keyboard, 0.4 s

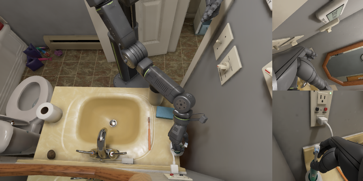R 168 680 44, 41 81 -41, -71 0 -70, 19, tips 13 24 104, 20 55 105, 5 55 105, -8 34 56, -18 33 50. L 161 275 397, -83 -10 -55, -48 -37 79, 81, tips 13 10 103, 18 -89 104, 3 -89 105, -11 -90 102, -24 -88 86. Camera 1641, -5 91 41, 100 5 0

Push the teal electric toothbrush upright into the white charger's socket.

R> x14 thumb 0 5 0 index 0 -5 0 middle 0 -7 0
